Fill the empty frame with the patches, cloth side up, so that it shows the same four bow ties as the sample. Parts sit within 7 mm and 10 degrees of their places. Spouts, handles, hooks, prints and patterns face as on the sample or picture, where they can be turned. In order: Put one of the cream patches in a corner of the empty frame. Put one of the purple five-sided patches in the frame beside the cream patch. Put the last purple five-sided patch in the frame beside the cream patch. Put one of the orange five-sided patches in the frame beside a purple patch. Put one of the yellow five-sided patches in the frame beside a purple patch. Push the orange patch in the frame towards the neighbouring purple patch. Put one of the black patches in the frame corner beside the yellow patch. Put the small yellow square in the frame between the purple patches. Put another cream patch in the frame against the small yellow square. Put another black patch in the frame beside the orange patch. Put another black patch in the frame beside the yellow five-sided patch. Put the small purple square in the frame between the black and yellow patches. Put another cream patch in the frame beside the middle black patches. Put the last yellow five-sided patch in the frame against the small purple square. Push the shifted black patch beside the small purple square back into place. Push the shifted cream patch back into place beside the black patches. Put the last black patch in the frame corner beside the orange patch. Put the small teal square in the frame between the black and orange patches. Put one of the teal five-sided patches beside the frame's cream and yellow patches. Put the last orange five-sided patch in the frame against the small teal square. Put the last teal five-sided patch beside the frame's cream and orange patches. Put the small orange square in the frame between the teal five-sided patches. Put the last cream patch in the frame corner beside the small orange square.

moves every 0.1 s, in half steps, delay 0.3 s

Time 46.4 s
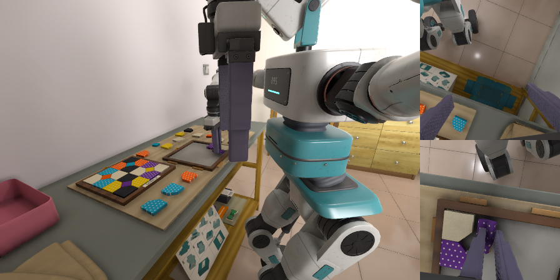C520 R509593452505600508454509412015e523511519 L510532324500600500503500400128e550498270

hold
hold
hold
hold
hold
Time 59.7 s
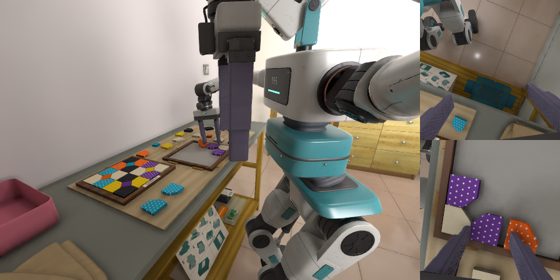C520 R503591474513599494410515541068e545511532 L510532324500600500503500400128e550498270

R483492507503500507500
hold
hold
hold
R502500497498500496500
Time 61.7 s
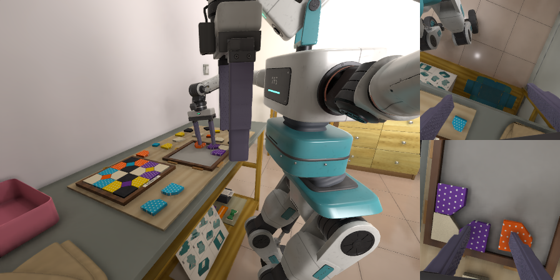C520 R496592472513599494411514543067e538511529 L510532324500600500503500400128e550498270

R523502506
R526502509
R524502507
R520502507
R515502506
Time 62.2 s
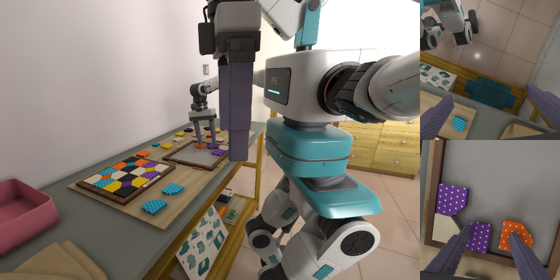C520 R499592472513599494411514543068e542511531 L510532324500600500503500400128e550498270

R510502503
R506500502
R502496501
R496490502500500500500e500492500
R492484504502500504500e500486497
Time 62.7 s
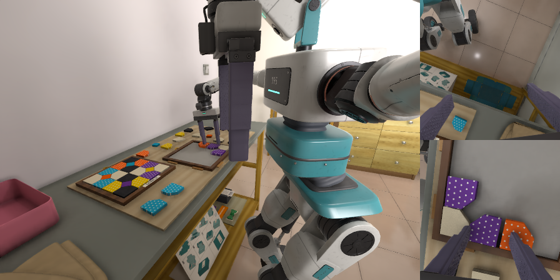C520 R503592474513599494411514543068e545512532 L510532324500600500503500400128e550498270

R484484508504500508500e501488498
R479486509505500511500e501498498
R483490507
R493496503
R500500500502500501500
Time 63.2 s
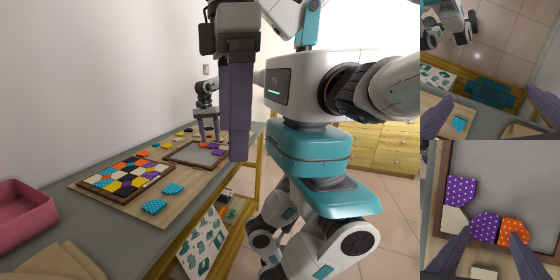C520 R500588475508600496410509543068e545510532 L510532324500600500503500400128e550498270

hold
R500500500
R497500500500502500478
R493496500500510500500
R487490501499522502500
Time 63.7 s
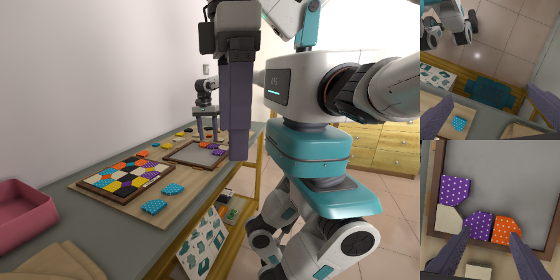C520 R499588476506600497410507543068e545510532 L510532324500600500503500400128e550499270

R476488503500540503500
R467490506503556502500
R459490505505566503500
R455490505505572503500
R455492505505576503500e476488488
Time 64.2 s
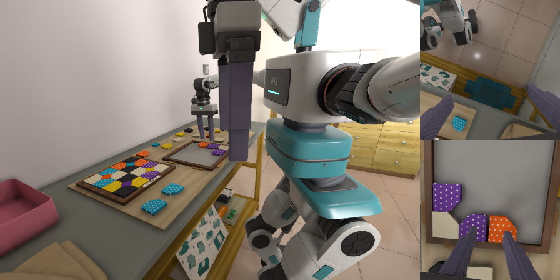C520 R494586476504600496426506567046e544509532 L510532324500600500503500400128e550499270

R455494505505578503500e473482483
R454494506506576502500
R454494506506576502500
R455496505506576499500
R455498505506576499500
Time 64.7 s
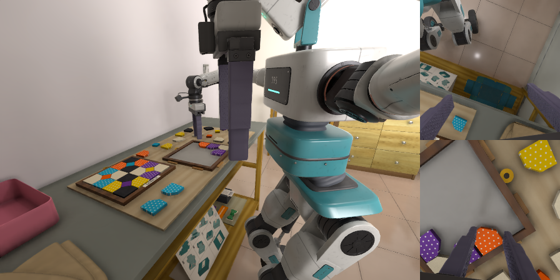C520 R483584478500600499481501598046e537506528 L510533324500600500503500400128e550499270

R455500505506576499500
R455500505506578499500
R455502505505578496500e461488465
R455502505505576496500
R454504506505576496500
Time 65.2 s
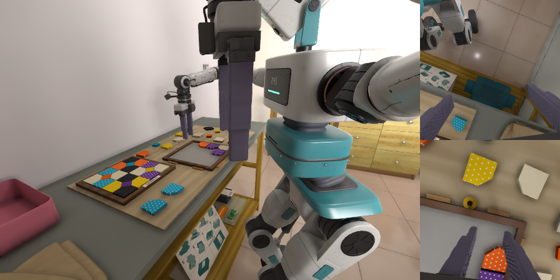C520 R470583479503600504551495586046e527505521 L510532324500600500503500400128e550498270

R454508506503576495500
R454508506502576497500
R455508505502576497500
R455508505501576496500
R455510505499574494500
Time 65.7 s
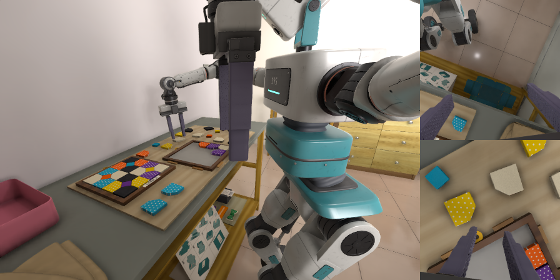C520 R458584481511599502595489529046e516505510 L510532324500600500503500400128e550498270

R458512504499570494500
R462512505500562497500
R472512505501544498500
R483512503500528500500
R492506501500514500500
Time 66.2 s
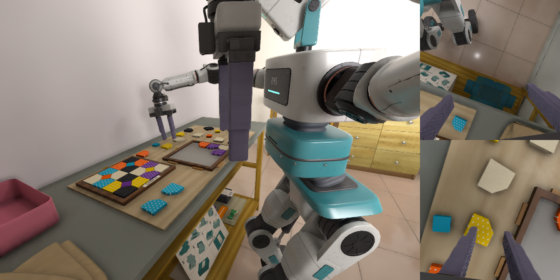C520 R446587482515599493591483461046e508510500 L510532324500600500503500400128e550498270

R496502502
hold
hold
R500506500
R503514500
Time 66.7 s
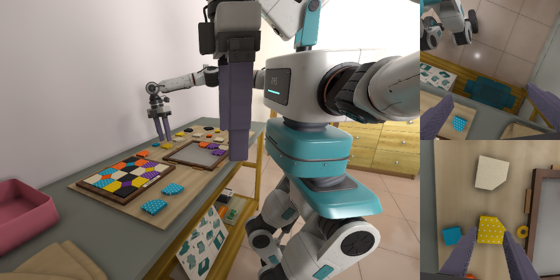C520 R443589482514598490582483445046e507512498 L510532324500600500503500400128e550498270

R503524500
R500528500
R500526500
R500520500
R500512500
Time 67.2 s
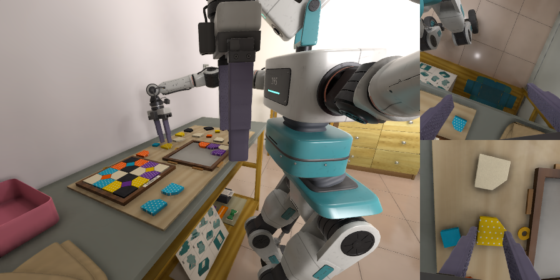C520 R443593482514598490582483445046e507514498 L510532324500600500503500400128e550498270

R500506500500500500467
hold
hold
hold
hold
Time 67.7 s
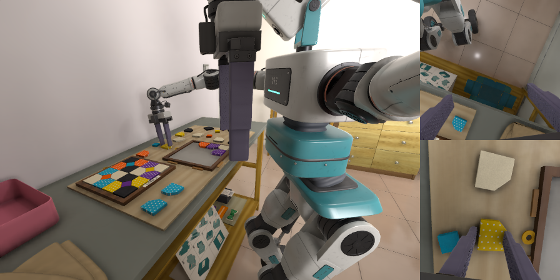C520 R443595482514598490582483445046e506515497 L510532324500600500503500400128e550498270

hold
hold
hold
R496510502500500503493
R498500503
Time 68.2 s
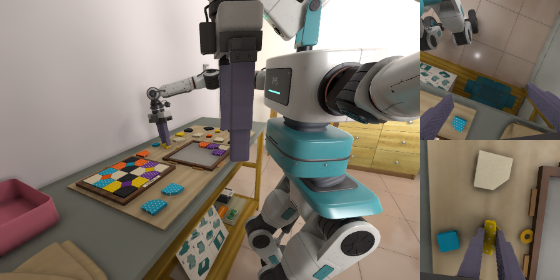C520 R443595482515598490582482445019e506515497 L511532324500600500503500400128e550498270

R498486503502498501500
R504462498500490500500
R514444488500476500500
R528448481500458497500
R538462473499440494500e505470503
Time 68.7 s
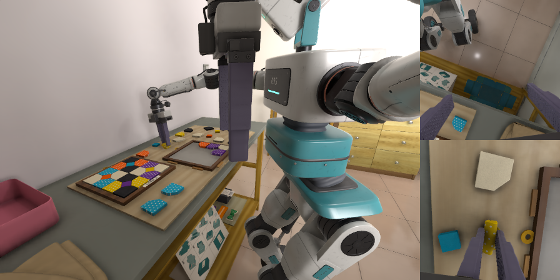C520 R443591482514599491584483448019e507512499 L510532324500600500503500400128e550498270

R545480468499426494500e507474505
R549492466499420494500
R551500465499418494500
R551500463500418493500
R553500464502418494500
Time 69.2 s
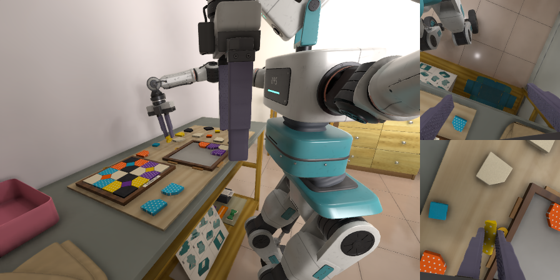C520 R452583476520598500598480495019e509505501 L510532324500600500503500400128e550498270

R550500464503418495500
R550500464503418495500
R551500465503418495500
R551500465502418497500e504480498
R550500464504418498500e502480494
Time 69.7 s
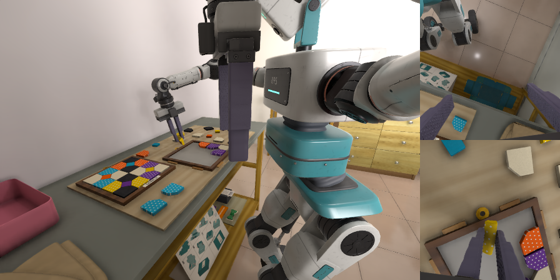C520 R466582466518597518571475566019e510502502 L510532324500600500503500400128e550498270

R551500463504418498500
R551500463504418498500
R551500465506418499500
R551500465506418499500
R550500464504420501500
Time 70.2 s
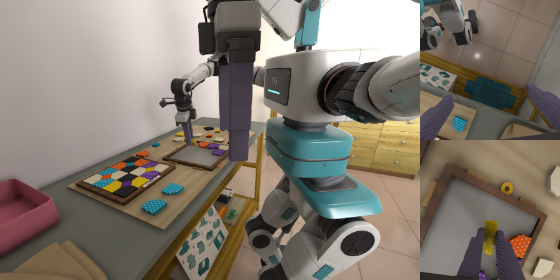C520 R480582456500596530503471596019e511498501 L510532324500600500503500400128e550498270

R550502464503420502500e503484495
R546502466503424502500
R542502471502434501500
R532506479502452501500
R519510487502470501500
